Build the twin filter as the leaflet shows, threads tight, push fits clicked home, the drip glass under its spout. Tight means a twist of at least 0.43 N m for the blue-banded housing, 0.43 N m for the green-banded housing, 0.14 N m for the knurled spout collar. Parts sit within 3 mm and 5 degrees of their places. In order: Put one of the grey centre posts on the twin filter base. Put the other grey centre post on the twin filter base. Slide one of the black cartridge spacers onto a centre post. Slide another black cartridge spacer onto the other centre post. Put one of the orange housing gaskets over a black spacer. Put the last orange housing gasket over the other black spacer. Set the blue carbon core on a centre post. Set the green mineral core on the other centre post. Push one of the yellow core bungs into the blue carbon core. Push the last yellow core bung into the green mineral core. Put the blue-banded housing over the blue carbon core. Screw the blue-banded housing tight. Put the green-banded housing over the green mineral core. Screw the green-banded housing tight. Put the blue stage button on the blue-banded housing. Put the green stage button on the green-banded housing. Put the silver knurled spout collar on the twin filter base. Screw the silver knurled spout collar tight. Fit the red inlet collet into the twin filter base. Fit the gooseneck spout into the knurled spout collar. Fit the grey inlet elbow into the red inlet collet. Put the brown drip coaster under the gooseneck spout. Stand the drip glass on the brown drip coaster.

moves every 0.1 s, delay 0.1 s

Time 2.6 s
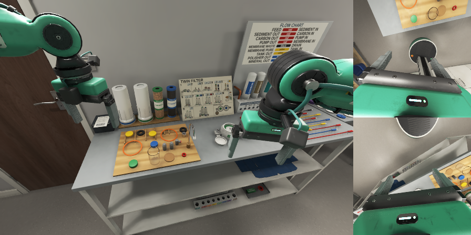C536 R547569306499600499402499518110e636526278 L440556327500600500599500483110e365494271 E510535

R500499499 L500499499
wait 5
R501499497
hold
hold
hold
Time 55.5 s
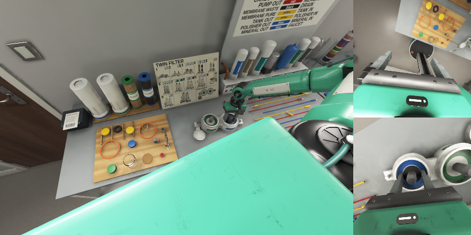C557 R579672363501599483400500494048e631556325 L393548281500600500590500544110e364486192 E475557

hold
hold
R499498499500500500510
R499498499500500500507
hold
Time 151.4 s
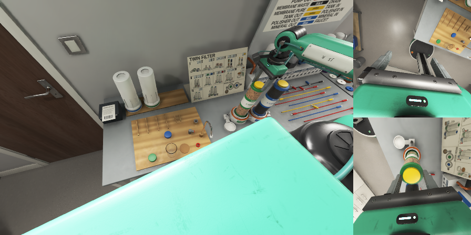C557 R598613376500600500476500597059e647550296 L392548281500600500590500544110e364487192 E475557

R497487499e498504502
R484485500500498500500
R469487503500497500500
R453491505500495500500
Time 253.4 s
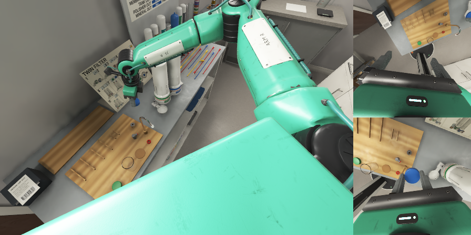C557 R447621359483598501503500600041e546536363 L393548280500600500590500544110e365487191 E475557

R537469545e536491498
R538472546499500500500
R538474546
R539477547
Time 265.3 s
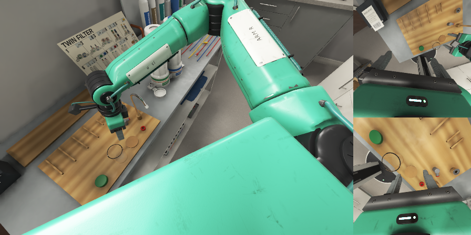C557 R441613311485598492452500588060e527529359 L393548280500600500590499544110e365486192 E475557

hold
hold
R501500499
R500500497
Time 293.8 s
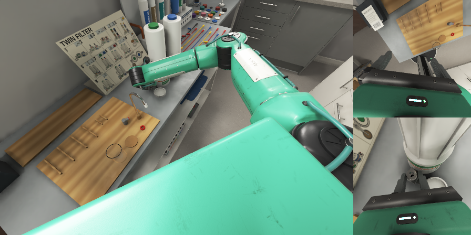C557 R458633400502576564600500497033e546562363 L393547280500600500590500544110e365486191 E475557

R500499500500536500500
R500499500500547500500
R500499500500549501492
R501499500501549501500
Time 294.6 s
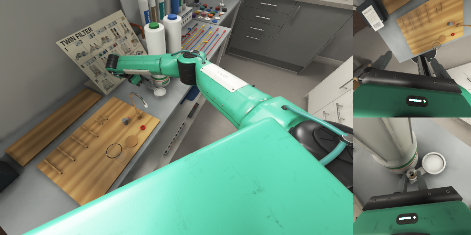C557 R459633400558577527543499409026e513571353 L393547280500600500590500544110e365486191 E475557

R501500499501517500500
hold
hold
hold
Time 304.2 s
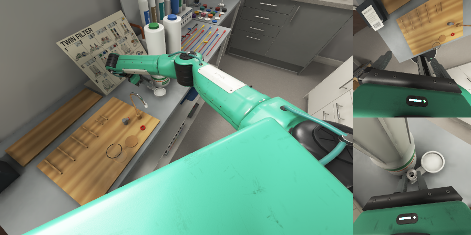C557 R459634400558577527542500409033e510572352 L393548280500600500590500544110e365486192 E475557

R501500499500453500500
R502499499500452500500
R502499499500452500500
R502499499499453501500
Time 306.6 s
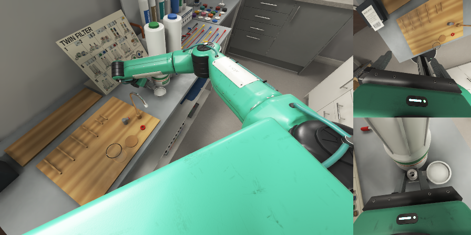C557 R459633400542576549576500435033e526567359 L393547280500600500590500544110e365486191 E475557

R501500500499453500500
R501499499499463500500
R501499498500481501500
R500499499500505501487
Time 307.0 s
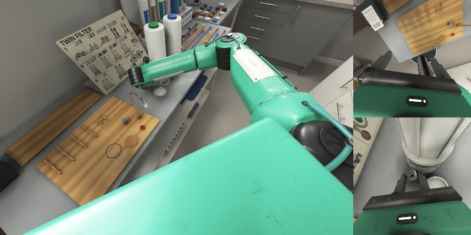C557 R458633400503577564600500496033e545562363 L393547280500600500590500544110e365486191 E475557

R500500500500529500500e465507495
R500499500500544500500
R500499500500549500500
R500499500500549500492
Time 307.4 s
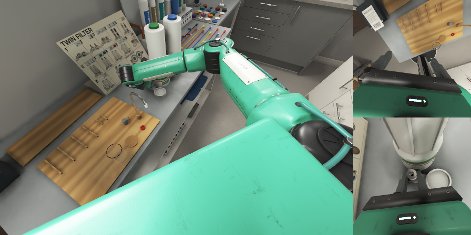C557 R459634400524577560593500463026e536565362 L393547280500600500590500544110e365486192 E475557

R501499500501548500500
R501499500501546500500
R501499500501543500500
R500499500501537500500
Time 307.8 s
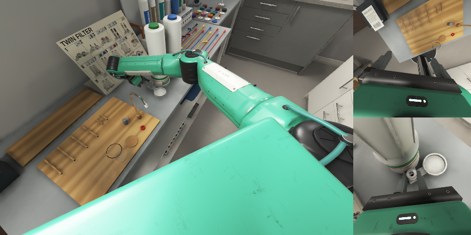C557 R459634400559577526542499409026e515571354 L393547280500600500590500544110e365486192 E475557

R500500499501523500500
R500500499501509500500
hold
hold
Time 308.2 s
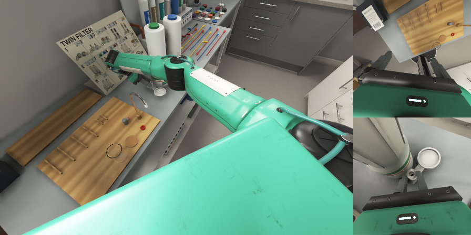C557 R459634400564576509515500401026e502572348 L393547280500600500590500544110e365486192 E475557

hold
R501499500500485501510
R501499500500469501507
R501499500500460501500
R501499500500456501500
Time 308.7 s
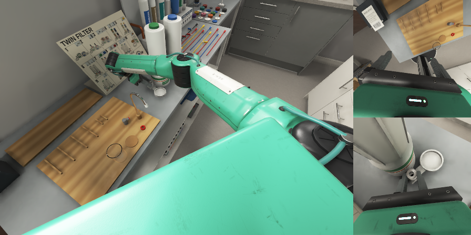C557 R459634400562576518529500404026e511572352 L393548280500600500590500544110e366486192 E475557

R501499500500453501500
R501499499500452500500
R501500498499452500500
R501499499499452500500
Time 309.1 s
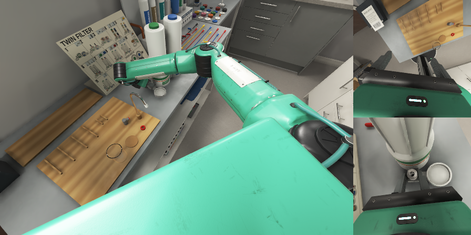C557 R459634400533576555586500448033e531567360 L393548280500600500590500544110e365486191 E475557

R502499499500463500500
R502499499500482500500
R500500500500506500487e492500499
R500500500500529500500
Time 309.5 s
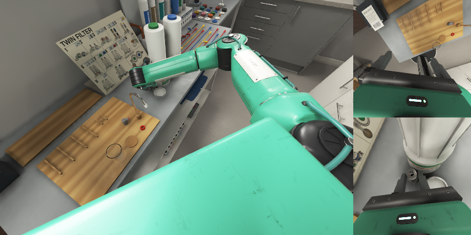C557 R458634400502576564600500497033e547563363 L393547280500600500590500544110e365486191 E475557

R500500500500543501500
R500500500500548501500
R501500500500549500492
R501500500501549500500
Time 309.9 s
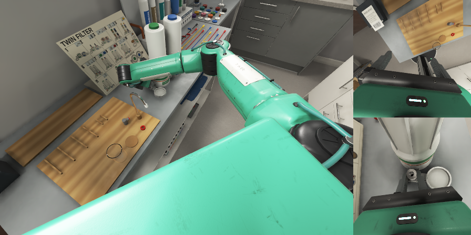C557 R459634400534577555585500448026e531567360 L393548280500600500590500544110e365486192 E475557

R501500500501546500500
R501500500501542500500
R501500499501537500500
R501500499501524500500
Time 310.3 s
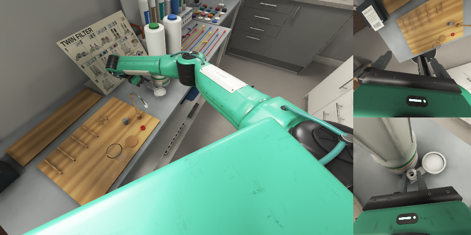C557 R459634400560577522535499406025e510572352 L393548280500600500590500544110e365486192 E475557

R501500499501507500510
R501500500501486501508
R502499500501470500500
R503498499500461500500
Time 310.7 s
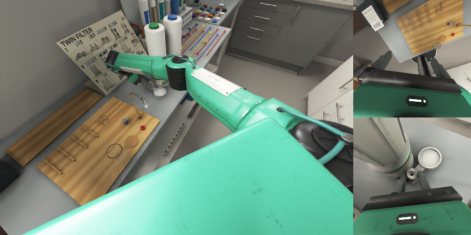C557 R459635400562577515523500403033e506573349 L393548280500600500590500544110e366486192 E475557

R502498498499457500500
R501499498499454500500
R501499498500453500500
R501500499500452500500
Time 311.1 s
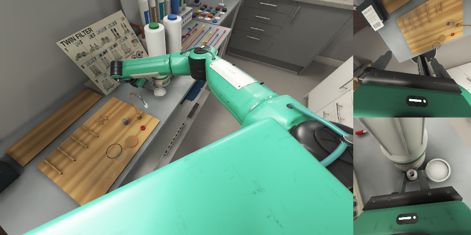C557 R459634400542577548575500434033e526569358 L393548280500600500590500544110e365486191 E475557

R501500499499452500500e551484511
R501499499499463500500
R501499499499482501500
R500500499500505501486
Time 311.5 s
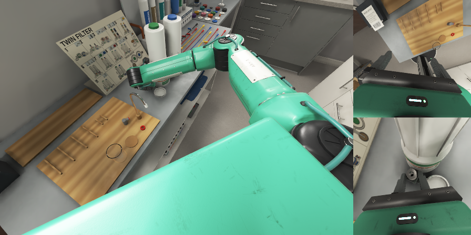C557 R459634400505576564600499493033e545563363 L393547280500600500590500544110e365486191 E475557

R500500500500529500500
R500500500500544500500
R500500500500548500500e445514487
R500500500500549500492
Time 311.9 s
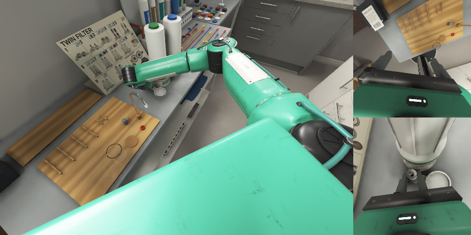C557 R459634400524577559593500463026e536566362 L393548280500600500590500544110e365486192 E475557

R500500500501549501500
R501499500501546500500
R501499500501541500500
R500500499501536500500
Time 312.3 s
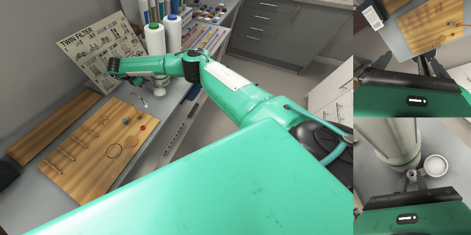C557 R459634400557577530548499412026e515571354 L393548280500600500590500544110e365486192 E475557

R500500499501523500500
R500500499501508501510
R501499500501489501507
R501499500501473501500
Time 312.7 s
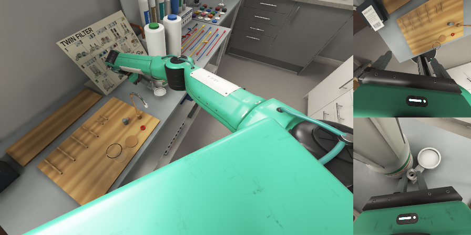C557 R459634400564577510516499401030e503572348 L393548280500600500590500544110e365486192 E475557

R502499499500463500500
R502499498500458500500
R502499498500454500500
R501499499499452500500
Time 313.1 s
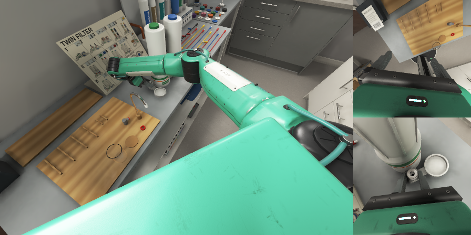C557 R459635400551577539560500420033e519570356 L393548280500600500590500544110e365486191 E475557

R501499499499452500500
R501499499499453500500
R501499498500460500500
R501499498500478500500
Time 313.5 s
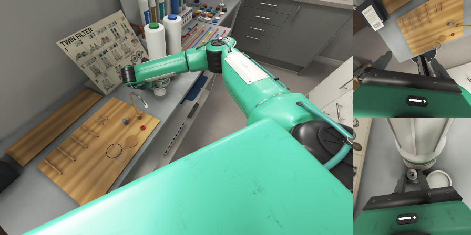C557 R459634400515577563598500478033e541564362 L393548280500600500590500544110e365486191 E475557

R500499500500500501487
R500500501500525501500
R500500500500541500500e452512492
R500500500500548500500
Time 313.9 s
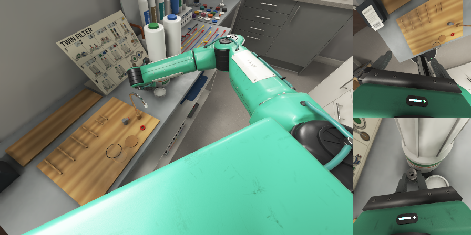C557 R458634400511577563598500483026e542564363 L393547280500600500590500544110e365486192 E475557

R500500500500549501492
R501500500500549501500
R501500500501547501500
R501500500501542500500
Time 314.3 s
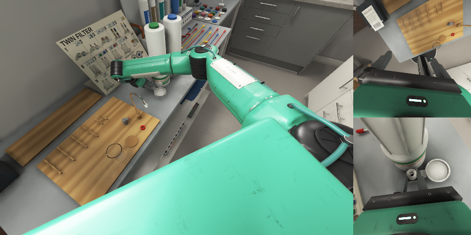C557 R459634400549577541565499424026e521570357 L393547280500600500590500544110e365486192 E475557

R501500500501539500500
R501500499501527500500
R501500499501512500500
hold
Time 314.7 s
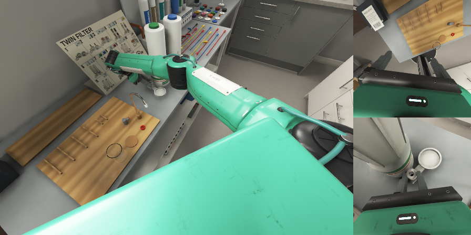C557 R459634400564576511517499401026e503572348 L393547280500600500590500544110e366486192 E475557

hold
hold
R501500500500485501510
R501500500500470501507
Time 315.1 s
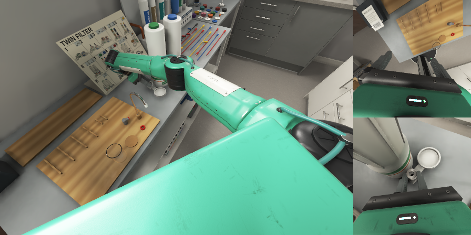C557 R459634400564576510515500401026e502572347 L393547280500600500590500544110e365486192 E475557

R503499499500462500500
R503499498500458500500
R501499498499454500500
R500499499499453500500
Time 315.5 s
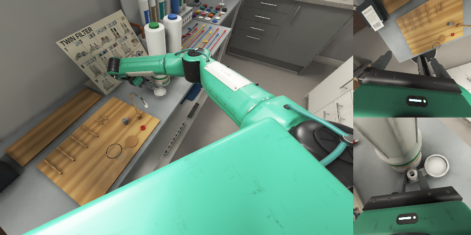C557 R459634400551576540562500421033e520570356 L393547280500600500590500544110e365486191 E475557

R501499499499453500500
R501499499499453501500
R501499499500461501500
R501499498500479500500
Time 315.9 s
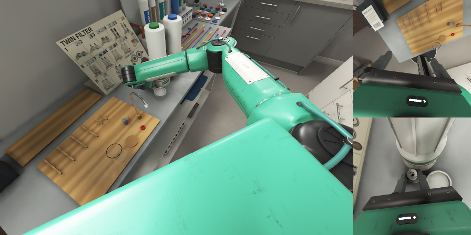C557 R459634400514577563598500479033e541564363 L393547280500600500590500544110e365486191 E475557

R500499499500503500487e494498500
R500500500500527500500
R500500500500542500500
R500500500500548500500
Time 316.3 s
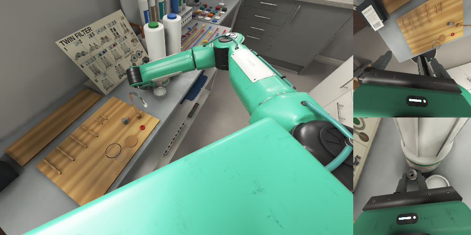C557 R458633400512577563598500481026e541563363 L393547280500600500590500544110e365486191 E475557

R500500500500549501500
R501500500501548501492
R501500500501546500500
R501500500501542500500
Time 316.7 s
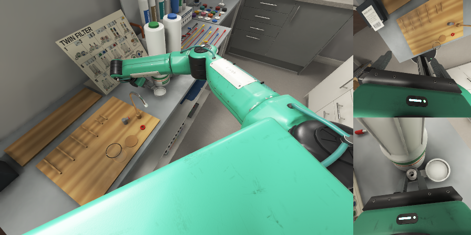C557 R459633400546577544570499428026e520569357 L393547280500600500590500544110e366486191 E475557

R500500500501538501500
R500500499501525501500
R501500499501509501510
R501500500501490501507
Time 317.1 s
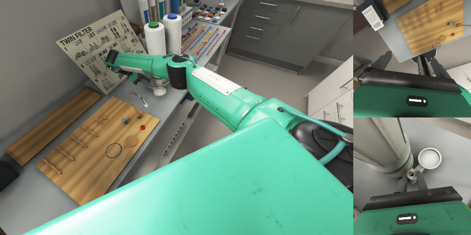C557 R459634400563577511519499402026e503572348 L393547280500600500590500544110e366486192 E475557

R501500500501474501500
R502499499500465500500
R503498499500457500500
R501499499500448500500
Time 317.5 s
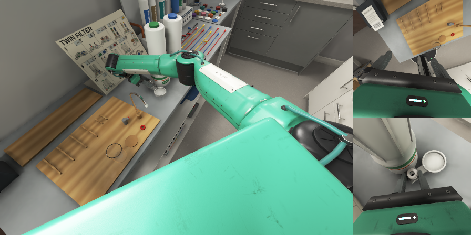C557 R459634400559577525539500408033e514571354 L393547280500600500590500544110e366486191 E475557

R501499498499457500500
R501500497499479500487
R500499499500511501500
R499499500500539500500
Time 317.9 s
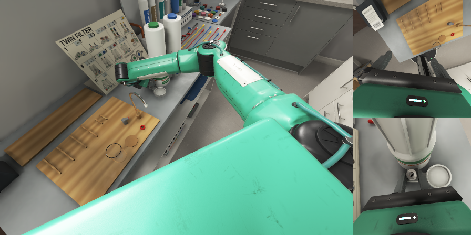C557 R459634400534577554585500447033e530567360 L393546280500600500590500544110e365486191 E475557

R500500500500550500500
R500500499501546501500
R500500499501540501492
R501500500500531500500
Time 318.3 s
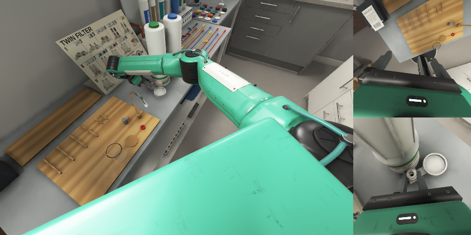C557 R459634400556577531549499413026e513571354 L393547280500600500590500544110e366486192 E475557

R502500499500517500500
R502499500500499500510
R503499500500482500509
R503499500501469501500
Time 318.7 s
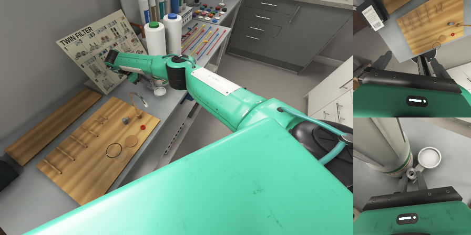C557 R459634400563577512519499402026e504572349 L393547280500600500590500544110e366486192 E475557

R502500498500460501500
R502499498500453500500
R501499500499447500500
R502499503499445500500
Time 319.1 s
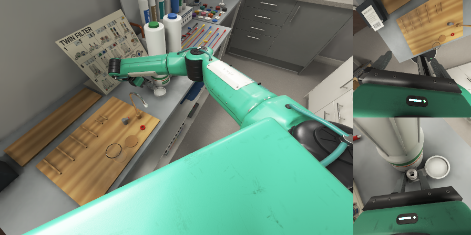C557 R459634400547577544568500427035e523569357 L393547280500600500590500544110e366486191 E475557

R502499502499455500500
R502499500500476500500
R500499500500493500465
hold
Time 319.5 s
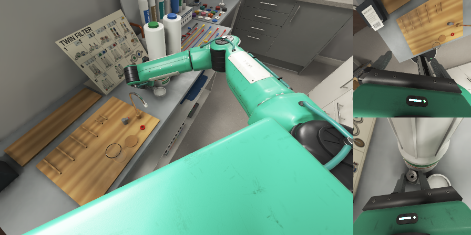C557 R459634401513577563598500480035e541564363 L393546280500600500590500544110e365486191 E475557

hold
hold
R501499499500506500500
R501499499500517500500e479503496
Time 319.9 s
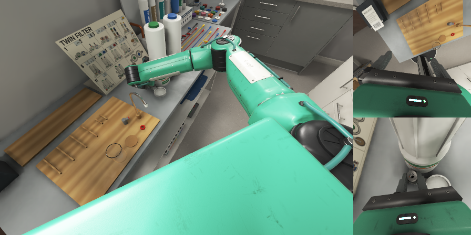C557 R459634401513577563598500480026e542564363 L393547280500600500590500544110e365486191 E475557

R502499500500526500500
R502499500501531500500
R503499500501529500500
R502499499501520500500
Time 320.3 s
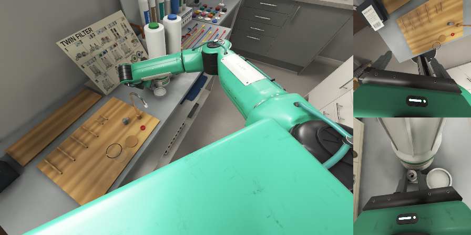C557 R459634401530577556588500453026e533567361 L393547280500600500590500544110e365486192 E475557

R502499498500510500500
hold
hold
R502499499500502500500
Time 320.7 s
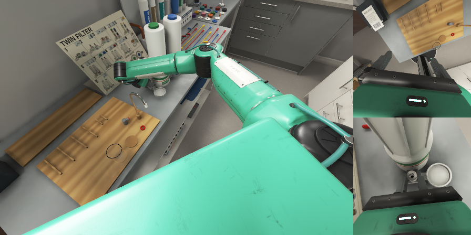C557 R459634401539577550579500438026e528568359 L393547280500600500590500544110e365486191 E475557

hold
R502499499500507500500
R502499499500518500500
R502499499500527500500
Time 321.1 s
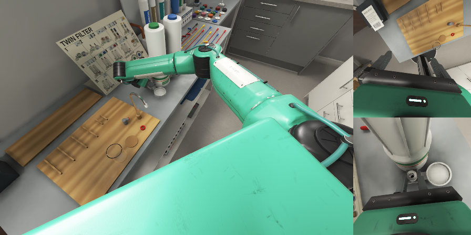C557 R459634401542577548575500433026e527568359 L393547280500600500590500544110e365486191 E475557

R503499499500530500500
R504499500501527500500
R504499500501520499500
R504499499500510500500
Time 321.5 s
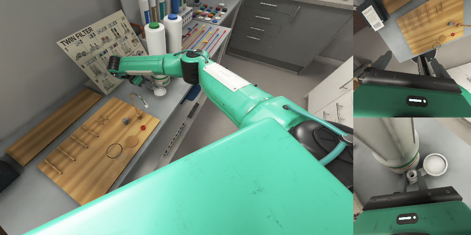C557 R460634401556577531548500412026e516571355 L393548280500600500590500544110e366486191 E475557

R503499499500504500500
hold
hold
R503499499500502500510
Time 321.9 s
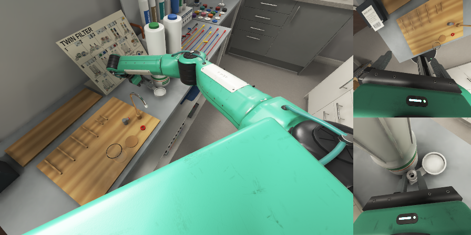C557 R459634400558577526541500409026e514572353 L393547280500600500590500544110e366486191 E475557

R503499499500502500508
hold
hold
hold
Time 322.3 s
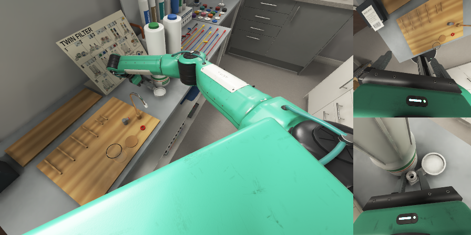C557 R460634401559577525540500408034e513572353 L393547280500600500590500544110e365486191 E475557

R498494498
R494486496500499500500
R486473491500494500500
R479463484500488500500e495471502
